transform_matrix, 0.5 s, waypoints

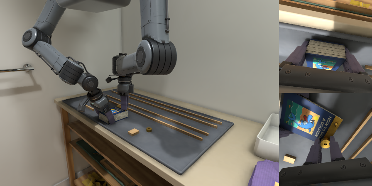R 140 -15 65, -1 0 -100, 80 60 -1, 24. L 43 11 23, 39 -1 -92, 2 100 0, 84. Base. Camera -378 -634 372, 68 68 -28, 71 -71 1
right matrix: -0.597 0.802 -0.006 0.140 0.802 0.597 -0.004 -0.015 0.001 -0.007 -1.000 0.065; gripper: 0.024
left matrix: -0.921 0.019 0.390 0.043 0.016 1.000 -0.011 0.011 -0.390 -0.003 -0.921 0.023; gripper: 0.084
base: 0.000 0.000 0.000

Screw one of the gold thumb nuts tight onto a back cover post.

right matrix: 0.050 0.999 -0.003 0.141 0.999 -0.050 -0.003 -0.015 -0.003 -0.002 -1.000 0.065; gripper: 0.017
left matrix: -0.921 0.019 0.390 0.044 0.017 1.000 -0.010 0.011 -0.390 -0.003 -0.921 0.023; gripper: 0.071
